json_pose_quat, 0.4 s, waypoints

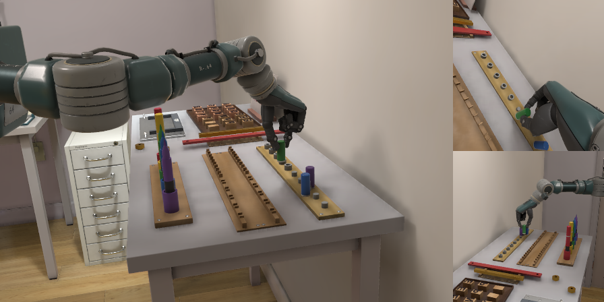R 672 -37 890, 0 0 -100, 84 54 0, 5, tips 15 31 124, 16 59 125, 7 44 68, -10 40 60, -21 40 54. Base. Camera 526 -985 1177, 3 95 -30, 100 -5 -7
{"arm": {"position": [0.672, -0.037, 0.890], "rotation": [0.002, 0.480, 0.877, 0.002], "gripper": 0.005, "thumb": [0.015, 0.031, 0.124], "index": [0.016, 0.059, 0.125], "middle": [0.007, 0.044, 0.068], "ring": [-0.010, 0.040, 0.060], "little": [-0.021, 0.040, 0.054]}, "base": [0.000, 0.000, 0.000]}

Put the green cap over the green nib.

{"arm": {"position": [0.596, -0.038, 0.945], "rotation": [0.001, 0.477, 0.879, -0.003], "gripper": 0.000, "thumb": [0.016, 0.041, 0.121], "index": [0.017, 0.050, 0.123], "middle": [0.007, 0.044, 0.064], "ring": [-0.010, 0.041, 0.057], "little": [-0.021, 0.041, 0.051]}, "base": [0.000, 0.001, 0.000]}
